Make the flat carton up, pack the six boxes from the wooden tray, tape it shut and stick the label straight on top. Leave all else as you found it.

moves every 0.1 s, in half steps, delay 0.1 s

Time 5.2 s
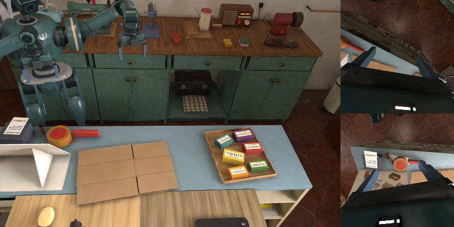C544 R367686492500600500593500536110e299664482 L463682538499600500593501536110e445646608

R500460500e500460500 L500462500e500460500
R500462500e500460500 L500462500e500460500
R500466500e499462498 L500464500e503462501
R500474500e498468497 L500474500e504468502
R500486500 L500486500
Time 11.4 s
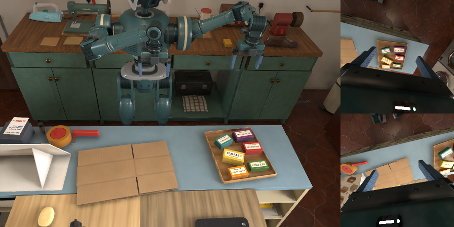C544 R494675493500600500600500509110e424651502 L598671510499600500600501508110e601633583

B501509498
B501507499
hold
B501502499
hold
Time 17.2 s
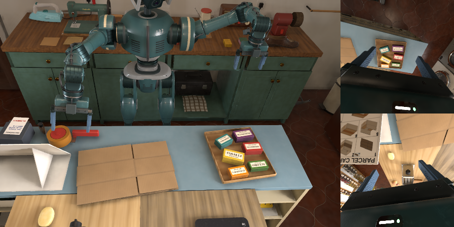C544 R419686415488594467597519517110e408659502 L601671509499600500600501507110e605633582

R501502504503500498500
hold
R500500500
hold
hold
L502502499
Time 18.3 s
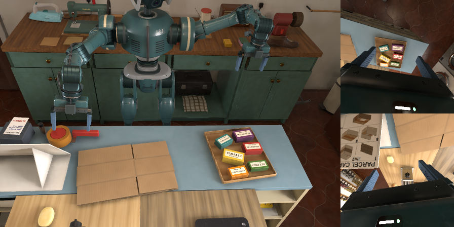C544 R419687416489595470597517517110e408659502 L604674509496600496599504511110e607637583

L533542495488484511500
L533550492487484513500
L531562489487484516500e520568513
L526570481485484517500e518574509
L516578473486484519500e516582502
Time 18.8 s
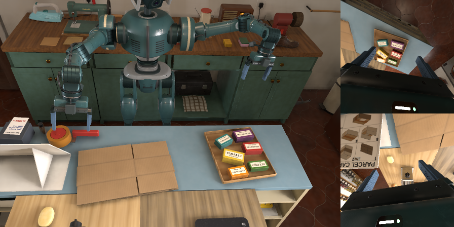C544 R419687416489595470597517517110e408659502 L613687507485598484595518524110e612651588

L502584463484486520500e514594493
L487590451484488520500e503600483
L467588436484492520500
L450588425486494522500
L426580410483498521500e482596444
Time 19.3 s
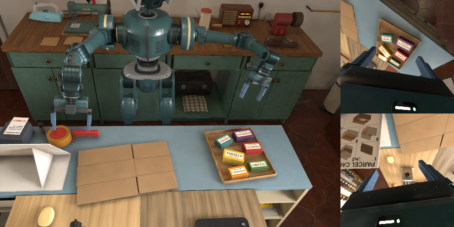C544 R419687416489595470597517517110e408659502 L609709494470590469587539530110e614675585

L404574403484502520500e473588434
L380558395483506518500e464580423
L359540389482510517500e454570413
L341520390480514513500e447558406
L328504396481516510500e439544401
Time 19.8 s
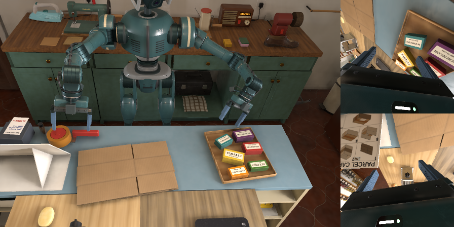C544 R419687416489595470597517517110e408659502 L579724467454578458580557518110e606698566

L326494407484518506500e431530399
L335494422493516500500e425514398
L355500438504512492500e422498401
L380510450514506481500e420482404
L402510461519500471500e420468412
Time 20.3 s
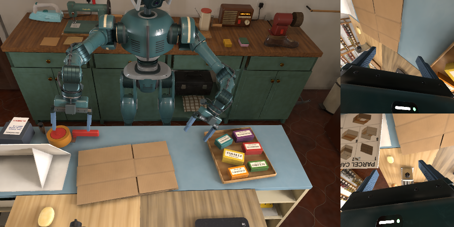C544 R419687416489595470597517517110e408659502 L535725444450578463583555505110e584703534

L421504468520496465500e421458420
Re498492501 L436494473516494463500e423452431
L448484477511494462500e426448443
L459476482505492463500
L467470483501492466500
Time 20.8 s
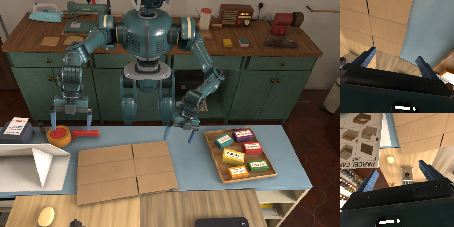C544 R419687416489595470597517517110e407658502 L518722437481594472596524514110e564690516

L474470486501492468500
L481468489498492472500
L487472492496492479500
L491476494496494483500
L495486496498496489500
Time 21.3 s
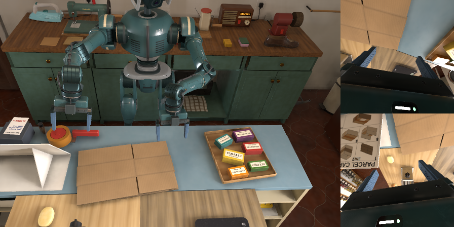C544 R419687416489595470597517517110e407658502 L514716435503595470598503520110e554683511

L496492498
hold
hold
hold
R500514500500500500460 L500514500500500500460
R500532500500500500460 L502530499500500500460
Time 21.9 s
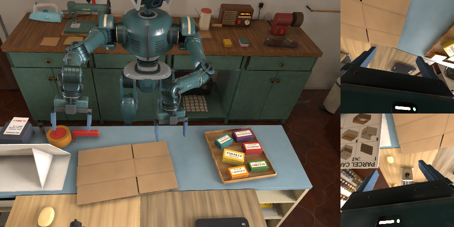C544 R419687416489595470597517517110e407658502 L513714434507595470598500522110e551681510

R500562500500500500460 L502556499500500500460
R500582500500500500460 L502576499500500500460e506536508
R498598501500500500460 L500592500500500500460e504540509
R500602500500500500460 L500594500500500500460e499540510
R500606500500500500460 L500582500500500500460e497536509
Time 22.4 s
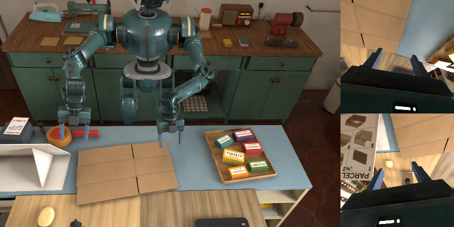C544 R419706416489595470597517517070e401671503 L513732434507595470598500522069e552690513

R500606500500500500460 L500562500500500500460e496526508
R498606501500500500460 L500536500500500500460
R500600500500500500460 L500516500500500500460
R500588500500500500460 L501506502500500500463
R500568500500500500463
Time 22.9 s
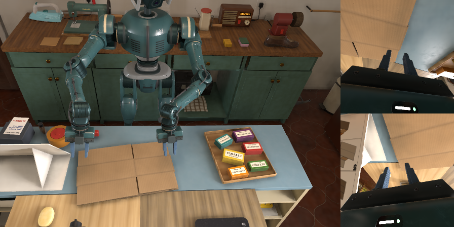C544 R419731416489595470597517517037e401682504 L513744434507595470598500522028e551694513

R500540500
R500518500
hold
hold
hold
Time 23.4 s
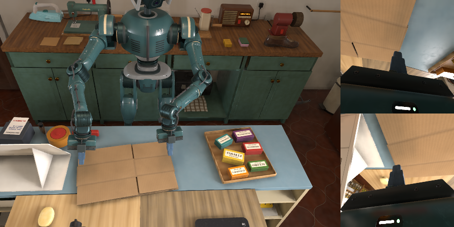C544 R419741416489595470597517517000e402686504 L513744434507595470598500522000e551694514

L499508498
L497520499
L497538502
L495550503
L495554503
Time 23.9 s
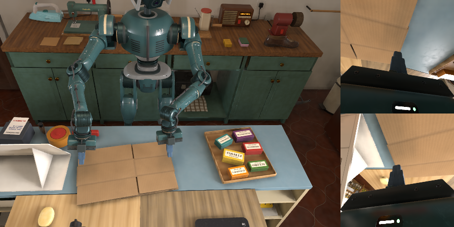C544 R419741416489595470597517517000e402686504 L513749434507595470598500522000e549697514

L497550502
L498538501
L500528500
L500516500
L500512500
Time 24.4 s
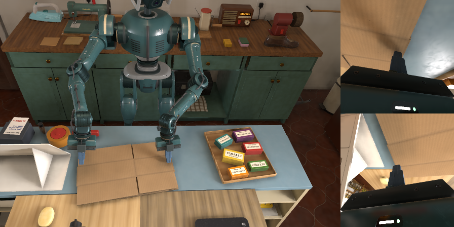C544 R419741416489595470597517517000e402686504 L512760435507595470598500522000e547701515

hold
hold
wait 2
L501508502
L509508503
L522508507
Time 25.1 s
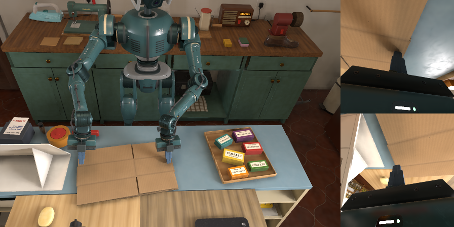C544 R419741416489595470597517517000e402686505 L512760435506595470598500522000e548701516

L535508513
L544510516502498499500
L546508515
L546508515
L544508516e542502513
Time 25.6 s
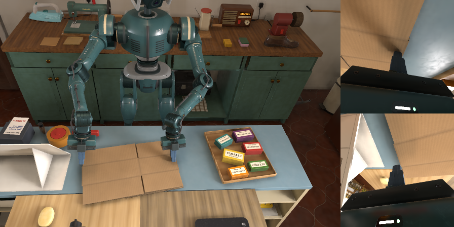C544 R419741416489595470597517517000e402686504 L519760437506595469598501522000e555703518

L540508517e537500512
L529506512
L518500505
L509488503
L508474502
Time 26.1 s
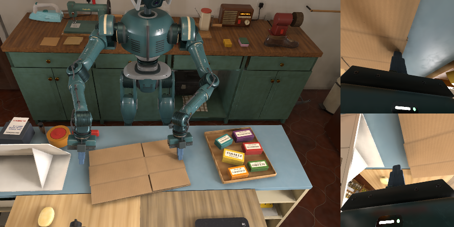C544 R419741416489595470597517517000e402686504 L527760440506595470598501522000e563703521

L511466502
L522470504503500501500
L536478507
L544482509503500501500
L540488510503500501500
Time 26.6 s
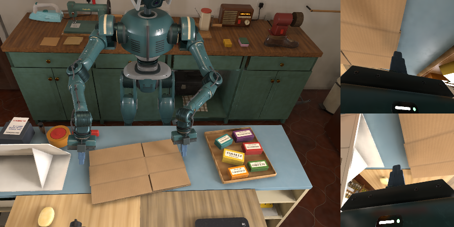C544 R419741416489595470597517517000e402686504 L532753441506596471598500522000e567700521

L529492507503500501500
L517496503503500501500
hold
hold
hold
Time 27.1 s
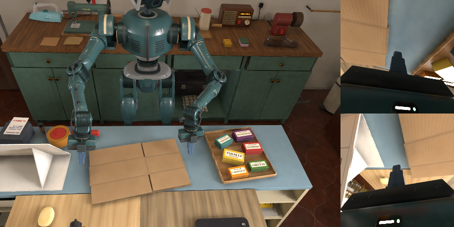C544 R419741416489595470597517517000e402686504 L538751443506596473598500522000e572699523

R501508502 L498502504
R501520502500498500500 L496504508499498498500
R500536500497496499500 L490508514497496499500
R500546500494494499500 L487512516497494499500
R498556501 L486520519497496499500
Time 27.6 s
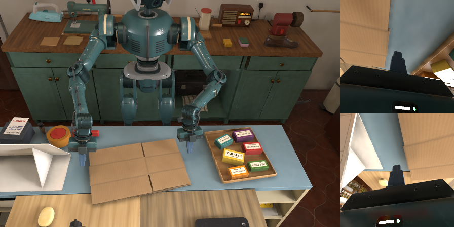C544 R419746416490594469597517518000e402688505 L537752445507596472597500524000e572700524

R498556501497496499500 L488526515496496498500
R501552502 L492534510
R500542500 L495534503
R500528500 L498528501
R500518500 L500520500
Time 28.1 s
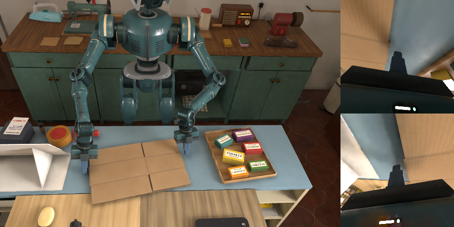C544 R419760417491594467596517521000e404695506 L534760448508595471596500526000e572705526

R500510500 L500512500
R500506500 L500508500e503498501
R500502500 Le504496499
hold
hold
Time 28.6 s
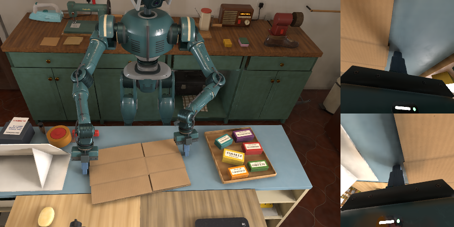C544 R419761417491594467596517520000e405696506 L534762448508595470596500526000e572705526

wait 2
R503500501 L500500500
R506500501 L497498499
R508500502 L493498497
R512500504 L491498497
R517500503
R521500506 L497500499
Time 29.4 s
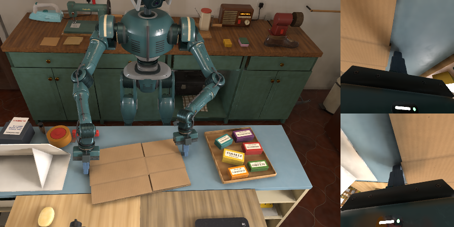C544 R421761417491594467596517520000e405696507 L533762447508595470596500526000e571705526

R523498506 L497500499
R523492506
R518482505e493486497
R518468502499498498500e488480496
R516456502e484482498
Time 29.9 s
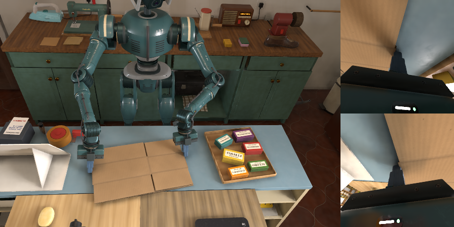C544 R425759418490594467596518520000e403694506 L534762447509595471596499527000e571705526

R516452502 L493498500
R516450502
R518452502
R519450504
R524452503501500497500
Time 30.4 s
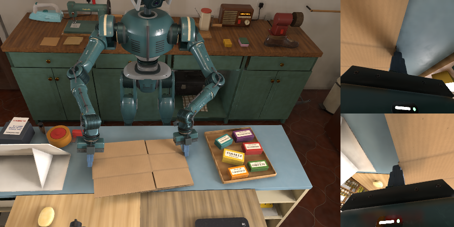C544 R426748419490594466596518520000e401691506 L534762447510595471596498527000e571705526

R526456507 L492496498
R526466507
R523480506
R519492504
L484496498499502506500
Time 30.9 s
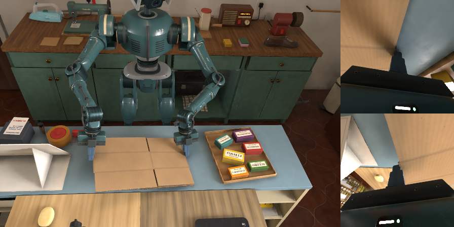C544 R429738420489594466596518520000e400687505 L535762448510595471596498527000e571705526

hold
R516500502
hold
hold
R522492507502500496500 L483496497499504506500
R526484514503502498500 L483496497500506507500
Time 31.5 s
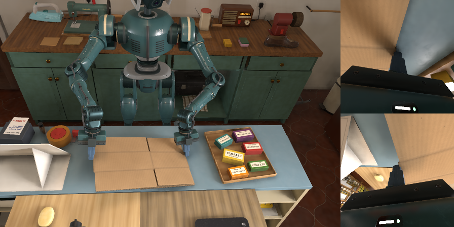C544 R429737420489594466596518520000e400687505 L535762448510595471596498527000e571705526

R537472523505504497500 L482496495501510512500
R545464532505504497500 L480496492501514516500
R555462540505506497500 L475496491500518522500
R553464544505510497500 L477494491498518523500
R545464542503512498500 L488496493499518524500
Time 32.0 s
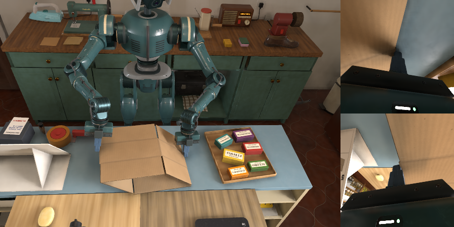C544 R436729427487594470597518514000e399685505 L533761446498596472598507517000e572705526

R549468542503512498500e508484494 L491496494497520528500
R554476538503510498500e516486492 L491496494496522534500
R559482535503510498500 L491496494497522538500
R565490529503508498500 L488496493497520543500
R569498524504506499500 L488496496497518543500
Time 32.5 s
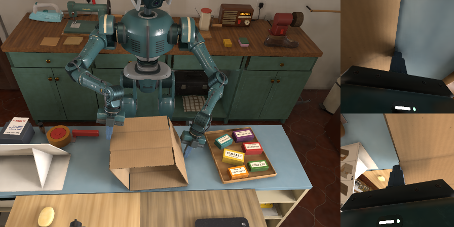C544 R450720438485595473598517504000e404682503 L532761445463589473593538499000e576707530

R565500515 L491496497497514535500
R556498508502502499500 L494496499497510528500
R529500505 L497496499498506518500
R501504502 L500500500499502510500
R467508498
